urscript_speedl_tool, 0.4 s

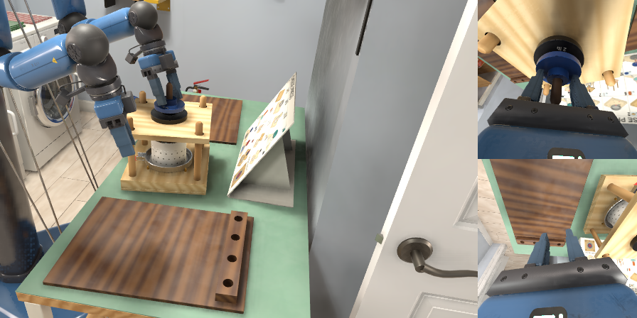R -206 421 722, 25 97 5, -22 0 98, 34. L -158 418 1000, 34 91 -25, 58 0 81, 52. Base. Camera 664, 5 51 86, 100 -9 0

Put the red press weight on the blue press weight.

speedl(in_tool([0.000, 0.000, 0.000, 0.00, 0.00, 0.00]), a=5) # right
rq_move(163) # right
speedl(in_tool([0.070, 0.010, -0.116, 0.00, 0.00, 0.00]), a=5) # left
rq_move(114) # left
set_base([0.000, 0.000, 0.000])
